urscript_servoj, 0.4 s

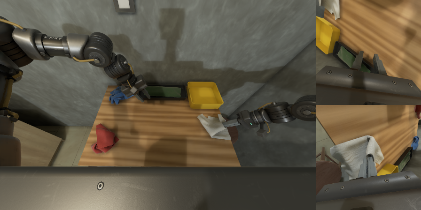R joints 87 83 -113 117 -41 19 -49, 370 -370 61, 9 64 -77, 11 76 64, 3. L joints 102 28 -106 114 -51 8 12, 476 67 160, -1 -43 -90, -24 88 -41, 30. Torso joints 717. Base. Head 0 55. Camera 122 0 602, 57 0 -82, 0 -100 0
servoj([1.5155, 1.4508, -1.9747, 2.0392, -0.7135, 0.3339, -0.8559]) # right
rq_move(249) # right
servoj([1.7839, 0.4876, -1.8437, 1.9864, -0.8939, 0.1392, 0.2131]) # left
rq_move(186) # left
set_torso([0.717])
set_base([0.000, 0.000, 0.0000])
set_head([0.0006, 0.9609])

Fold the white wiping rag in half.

servoj([1.4876, 1.4592, -1.9865, 1.9893, -0.6752, 0.3955, -0.9039]) # right
rq_move(243) # right
